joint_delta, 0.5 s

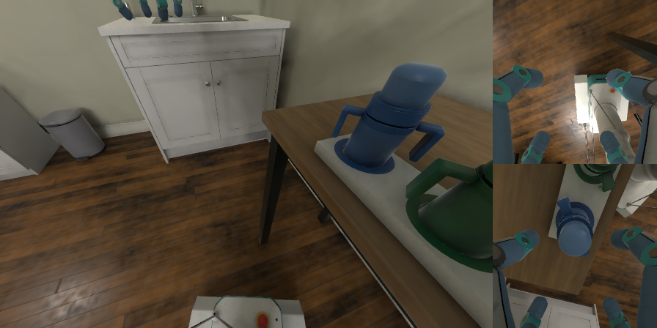R joints 90 61 -63 122 106 -96 -2, 365 -182 1026, 0 0 -100, 12 99 0, 86, tips 0 -50 123, 50 0 123, 0 50 123, -49 0 123. L joints 92 41 -73 66 -84 93 -5, 574 190 986, 0 0 -100, 65 -76 0, 77, tips 0 46 122, 45 0 123, 0 -45 123, -45 0 123. Torso joints 407. Base. Camera 158 3 1001, 71 2 -71, 3 -100 0

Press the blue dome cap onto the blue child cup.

done
